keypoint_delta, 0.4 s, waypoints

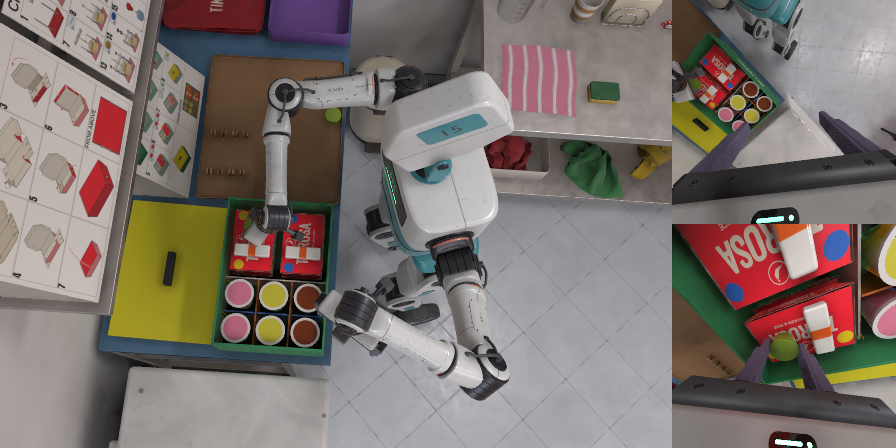R -187 1691 505, -32 93 20, -55 -1 -84, 50. L 63 1341 170, 0 100 0, 79 0 -61, 128. Base. Camera 1836, 3 96 29, 100 -3 0

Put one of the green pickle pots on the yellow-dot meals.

R499505498507500511496501494 L500500500 B500500500
